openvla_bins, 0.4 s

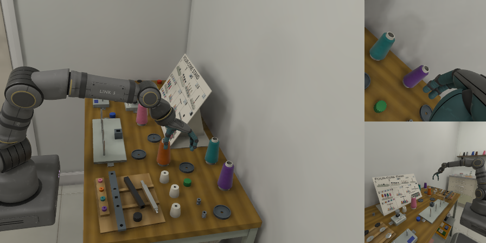R -11 79 1038, -10 85 51, 99 1 17, 70, tips 13 -2 104, 18 81 105, 3 81 105. Base. Camera 780, 10 -86 -51

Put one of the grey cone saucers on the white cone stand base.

184 179 117 128 137 135 223 128 128 128 128 128 128 128 128 128 128 128 128
